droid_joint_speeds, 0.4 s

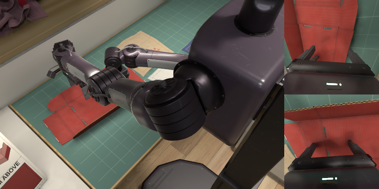R joints 21 -8 -24 64 -20 -85 51, 506 -6 15, 1 0 -100, 11 99 0, 110. L joints 52 -7 -6 21 -19 -87 -69, 599 118 50, -23 2 -97, 97 -11 -23, 110. Torso joints 820. Base. Camera -75 503 979, 39 -47 -79, -74 -67 3

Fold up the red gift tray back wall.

[0.00, 0.00, 0.00, 0.00, 0.00, 0.00, 0.00, 0.00, -0.16, 0.01, 0.13, 0.35, -0.19, -0.33, 0.15, 0.03, 0.000, 0.000, 0.000, 0.000]
